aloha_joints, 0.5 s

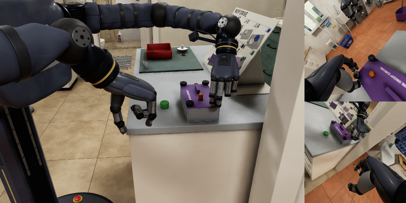R joints 100 54 -95 127 78 -56 32, 453 -107 1006, 0 0 -100, 69 72 0, 27, tips 15 17 124, 15 75 125, 6 43 74, -10 41 66, -21 39 59. L joints 87 43 -90 76 120 -66 -59, 588 172 951, 0 0 -100, -8 100 0, 32, tips 15 -23 124, 24 -70 125, 6 -70 125, -10 -41 66, -21 -39 60. Torso joints 670. Base. Camera 655 -511 1286, -33 83 -45, 93 35 -4
[1.521, 0.744, -1.568, 1.334, 2.090, -1.154, -1.034, 0.33, 0.015, -0.023, 0.124, 0.024, -0.070, 0.125, 0.006, -0.070, 0.125, -0.010, -0.041, 0.066, -0.021, -0.039, 0.060, 1.746, 0.947, -1.663, 2.212, 1.357, -0.980, 0.556, 0.28, 0.015, 0.017, 0.124, 0.015, 0.075, 0.125, 0.006, 0.043, 0.074, -0.010, 0.041, 0.066, -0.021, 0.039, 0.059, 0.670, 0.000, 0.000, 0.000]

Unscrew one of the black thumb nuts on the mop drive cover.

[1.521, 0.748, -1.569, 1.339, 2.087, -1.149, -1.025, 0.17, 0.015, -0.029, 0.125, 0.024, -0.060, 0.125, 0.006, -0.060, 0.125, -0.010, -0.041, 0.066, -0.021, -0.039, 0.060, 1.746, 0.947, -1.663, 2.212, 1.357, -0.980, 0.556, 0.28, 0.015, 0.018, 0.124, 0.015, 0.075, 0.125, 0.006, 0.043, 0.073, -0.010, 0.041, 0.066, -0.021, 0.038, 0.059, 0.670, 0.000, 0.000, 0.000]
